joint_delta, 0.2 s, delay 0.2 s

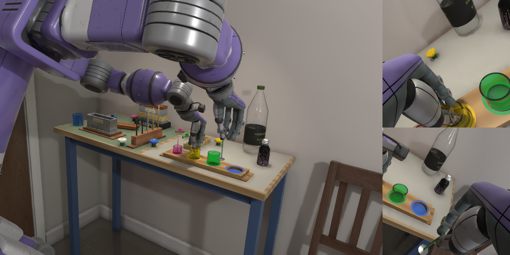R joints 88 98 -74 131 -127 44 -130, 428 -351 185, 8 2 -100, 100 1 8, 0, tips 15 39 124, 21 54 125, 4 52 125, -13 48 122. L joints 91 -10 -81 62 22 -82 82, 569 -148 68, 0 0 -100, -99 -16 0, 6, tips 15 -35 125, 22 -55 126, 3 -57 126, -13 -49 122. Torso joints 393. Base. Camera -234 -768 418, 75 60 -27, 64 -76 7

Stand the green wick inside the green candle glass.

Rt500501499i500500499m500500500r500500500 L504501489496509507507494t501493498i500504499m500503499r500500500 B500500500
